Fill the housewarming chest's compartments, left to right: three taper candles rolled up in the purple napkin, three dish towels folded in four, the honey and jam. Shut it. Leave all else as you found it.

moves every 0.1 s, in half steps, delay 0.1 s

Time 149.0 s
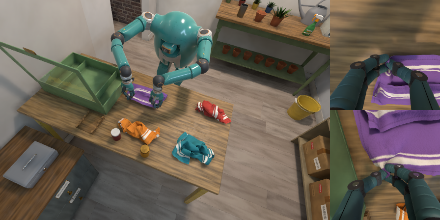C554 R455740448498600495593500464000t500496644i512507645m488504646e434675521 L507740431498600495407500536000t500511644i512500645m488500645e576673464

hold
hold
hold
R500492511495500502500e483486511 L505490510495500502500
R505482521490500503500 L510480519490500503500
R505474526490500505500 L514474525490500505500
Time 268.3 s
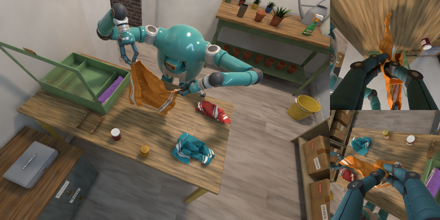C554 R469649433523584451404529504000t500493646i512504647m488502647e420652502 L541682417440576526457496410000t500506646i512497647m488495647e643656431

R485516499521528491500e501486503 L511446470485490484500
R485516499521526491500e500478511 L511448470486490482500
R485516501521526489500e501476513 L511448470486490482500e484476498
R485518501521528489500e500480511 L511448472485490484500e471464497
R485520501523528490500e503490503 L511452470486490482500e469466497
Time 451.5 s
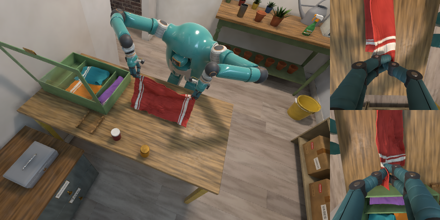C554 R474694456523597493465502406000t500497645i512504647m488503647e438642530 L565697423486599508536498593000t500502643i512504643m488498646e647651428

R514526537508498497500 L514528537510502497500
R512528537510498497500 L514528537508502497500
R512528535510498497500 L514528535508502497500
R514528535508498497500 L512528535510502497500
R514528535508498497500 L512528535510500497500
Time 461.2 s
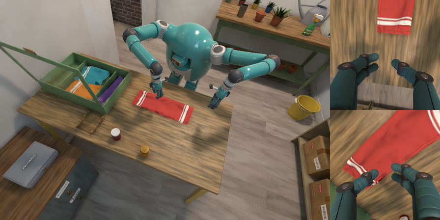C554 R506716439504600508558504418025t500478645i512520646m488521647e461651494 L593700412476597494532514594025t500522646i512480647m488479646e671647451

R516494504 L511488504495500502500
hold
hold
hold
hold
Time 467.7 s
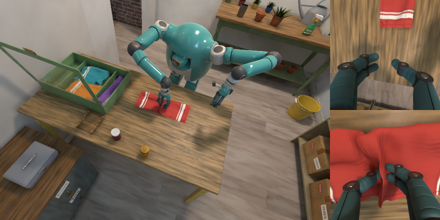C554 R519748439500600500594499467004t500487646i512508647m488509647e467669487 L595698412475596491532517593025t500522646i512480647m488479646e674645457

Ri500493499m500493499
Ri500498499m500493499
Rt500506498i500495498m500496498
Rt500515494i500489495m500490495
Rt500522490i500483492m500485492
Rt500522488i500482490m500483491
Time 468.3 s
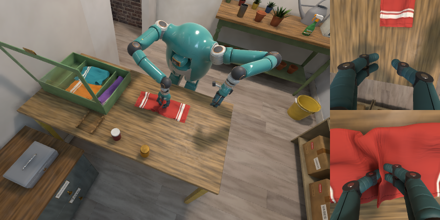C554 R519748439500600500594500467000t500487646i512505647m488505647e467669487 L595698412475596491532517593025t500522646i512480647m488479646e674645457

Ri500482491
Rt500521489
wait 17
R497496501
R497484501
R497474501
R499470502
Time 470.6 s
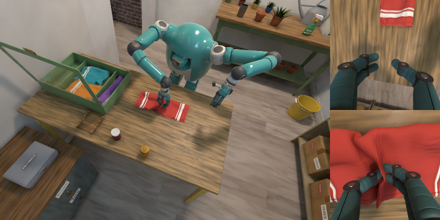C554 R519747439500600500594500467000t500489645i512504647m488505647e467668487 L595698412475596491532517593025t500522646i512480647m488479646e674645457

R500470500
R501470498
R500470500
R499472502e499478504
R500472500
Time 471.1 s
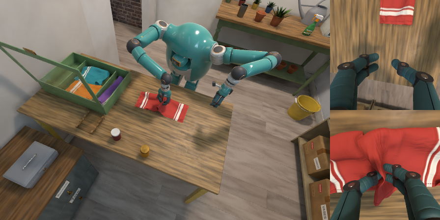C554 R519739439500600500594500467000t500489645i512504647m488505647e466664488 L595698412475596491532517593025t500522646i512480647m488479646e674645457

R500470500
R500472500
R498472499
R498472499
R500472500
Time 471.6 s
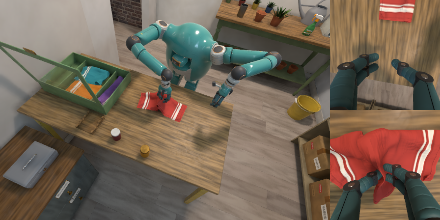C554 R519731439500600500594500467000t500489645i512504647m488505647e466659489 L595698412475596491532517593025t500522646i512480647m488479646e674645457

R502484501
hold
R500500500
hold
R500498500
R500484500
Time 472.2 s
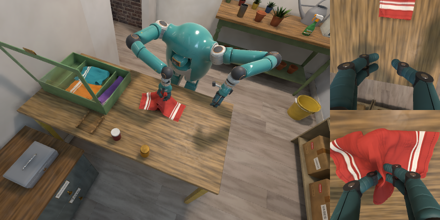C554 R519728439500600500594500467000t500489645i512504647m488505647e466657489 L595698412475596491532517593025t500522646i512480647m488479646e674645457

R500468500
R500460500
R500460500e502474505
R498460499e502474505
R498460499e502476505
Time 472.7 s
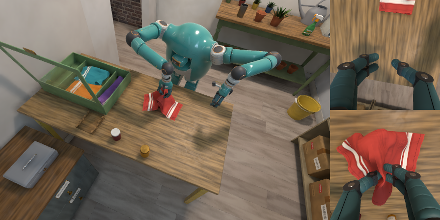C554 R519719439500600500594500467000t500489645i512504647m488505647e466653490 L595698412475596491532517593025t500522646i512480647m488479646e674645457

R500460500
R500458500
R500460500
R500460500
R500460500
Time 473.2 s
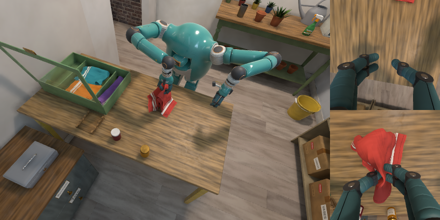C554 R518708439500600500594500466000t500489645i512504647m488505647e467647492 L595698412475596491532517593025t500522646i512480647m488479646e674645457

R500460500
R500460500
R500460500
R500460500e507476505
R500460500e508474507
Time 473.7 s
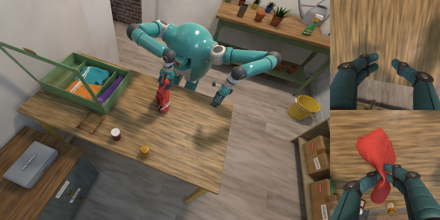C554 R519697439500600500594500466000t500489645i512504647m488505647e468643493 L595698412475596491532517593025t500522646i512480647m488479646e674645457

R500462500497500501500
R498460499495500502500
R496460500492500503500
R498460499492502503500
R500460500493502502500
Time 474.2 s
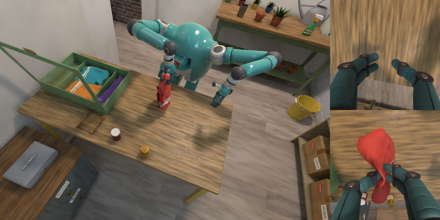C554 R518686439498600496594500466000t500489645i512504647m488505647e469636495 L595698412475596491532517593025t500522646i512480647m488479646e674645457

R498460499493502502500
R496460500492502503500
R496460500494500504500
R497460501495500502500e505474515
R500464500493502502500
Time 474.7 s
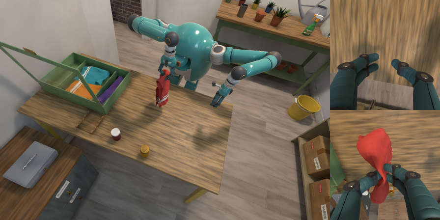C554 R517675439496599490594500465000t500489645i512504647m488505647e469631498 L595698412475596491532517593025t500522646i512480647m488479646e674645457

R500478500
R500492500
hold
R500500500
hold
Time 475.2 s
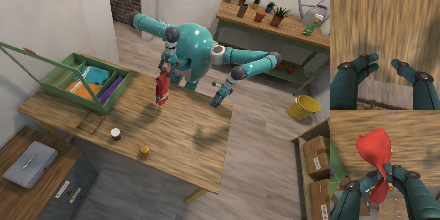C554 R517671439495599487593500464000t500489645i512504647m488505647e470628499 L595698412475596491532517593025t500522646i512480647m488479646e674645457

hold
hold
hold
hold
hold
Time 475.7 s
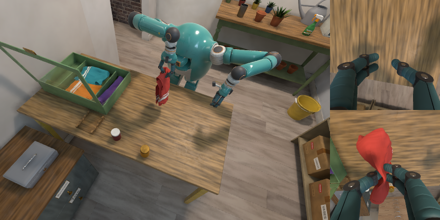C554 R517671439495599487593500464000t500489645i512504647m488505647e470628499 L595698412475596491532517593025t500522646i512480647m488479646e674645457

hold
hold
hold
hold
hold
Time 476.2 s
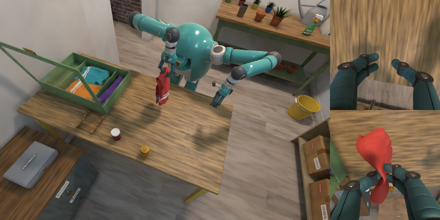C554 R517671439495599487593500464000t500489645i512504647m488505647e470628499 L595698412475596491532517593025t500522646i512480647m488479646e674645457

hold
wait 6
B501500501
B503496507
B508489519
B515482533
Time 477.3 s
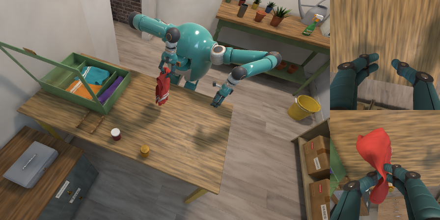C554 R518671438495599487594500466000t500489645i512504647m488505647e470628498 L596698412475596490530517594025t500522646i512480647m488479646e674645457

B521476545
B524471553
B526469557
B527469558
B526470555
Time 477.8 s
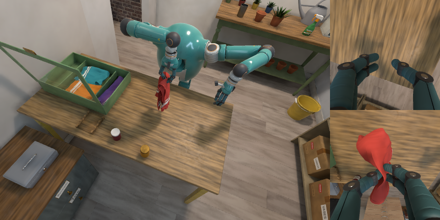C554 R519671427498599486599500483000t500489645i512504647m488505647e462628479 L601698416477596486513517598025t500522646i512480647m488479646e670645473

B522473549
B518479540
B512486527
B506493513
hold
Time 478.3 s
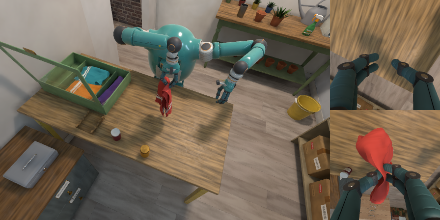C554 R521672418500599486600500498000t500489645i512504647m488505647e457628459 L604698419479596483498517598025t500522646i512480647m488479646e663645487

hold
hold
hold
hold
hold
